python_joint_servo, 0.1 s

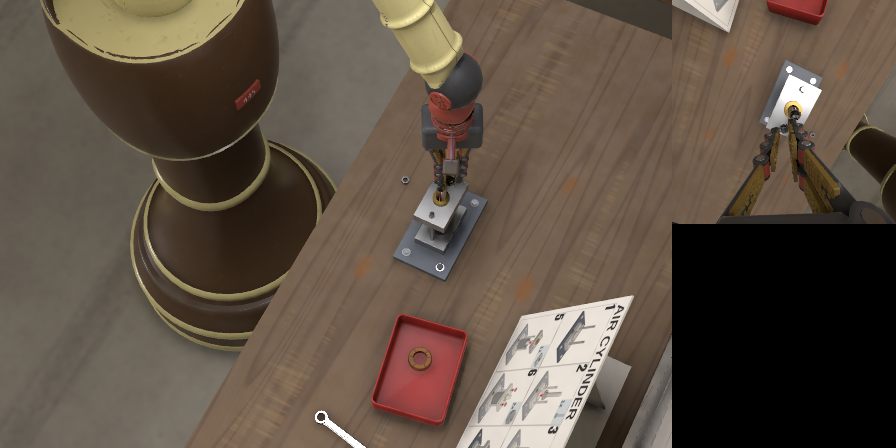R joints -9 24 40 86 0 30 -120, 582 90 139, 0 0 -100, -77 -64 0, 14. Torso joints 409. Camera 1104 -602 1767, -34 28 -90, 75 66 -8
arm.servo_j([-0.162, 0.413, 0.703, 1.497, -0.006, 0.524, -2.095])
arm.gripper.move(0.014)
torso.move(0.409)

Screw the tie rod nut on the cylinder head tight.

arm.servo_j([-0.164, 0.416, 0.701, 1.492, -0.008, 0.530, -1.880])
arm.gripper.move(0.009)
